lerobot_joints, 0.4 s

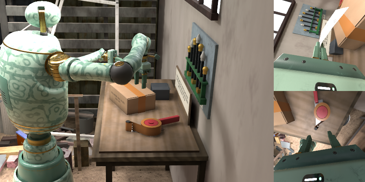R joints 111 66 -88 112 144 -125 91, 431 -329 1082, 0 0 -100, 0 -100 0, 55. L joints 52 22 -11 55 141 -95 37, 632 187 1026, 25 -97 0, 1 0 -100, 0. Torso joints 320. Base. Camera -437 -1644 1693, 50 78 -38, 84 -54 2
{"right_j1.pos": 110.5, "right_j2.pos": 66.4, "right_j3.pos": -88.2, "right_j4.pos": 112.3, "right_j5.pos": 143.7, "right_j6.pos": -124.9, "right_j7.pos": 90.9, "right_grip.pos": 50, "left_j1.pos": 51.9, "left_j2.pos": 22.5, "left_j3.pos": -11.0, "left_j4.pos": 55.4, "left_j5.pos": 141.5, "left_j6.pos": -95.3, "left_j7.pos": 36.7, "left_grip.pos": 0, "t1.pos": 319.7, "forward.pos": 0.0, "left.pos": 0.0, "turn_left.pos": 0.0}

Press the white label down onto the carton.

{"right_j1.pos": 110.6, "right_j2.pos": 66.2, "right_j3.pos": -88.2, "right_j4.pos": 112.3, "right_j5.pos": 143.7, "right_j6.pos": -124.9, "right_j7.pos": 91.0, "right_grip.pos": 50, "left_j1.pos": 52.1, "left_j2.pos": 22.5, "left_j3.pos": -11.0, "left_j4.pos": 55.0, "left_j5.pos": 141.6, "left_j6.pos": -95.5, "left_j7.pos": 36.6, "left_grip.pos": 0, "t1.pos": 319.7, "forward.pos": -25.3, "left.pos": -64.0, "turn_left.pos": 7.7}
